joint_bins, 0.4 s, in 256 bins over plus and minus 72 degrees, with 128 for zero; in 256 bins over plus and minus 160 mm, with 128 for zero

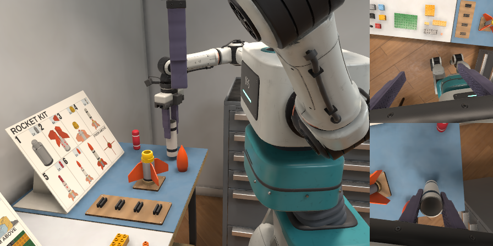R joints 64 88 -68 117 -93 87 60, 352 -426 110, 0 0 -100, -52 -85 0, 41. L joints 144 39 -90 99 -40 113 -109, 301 168 472, 0 0 -100, 0 -100 0, 128. Torso joints 347. Base. Camera 292 736 590, 0 -93 -35, -100 1 -3

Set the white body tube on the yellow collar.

147 111 130 129 134 148 145 55 128 128 128 128 128 128 128 255 128 128 128 128
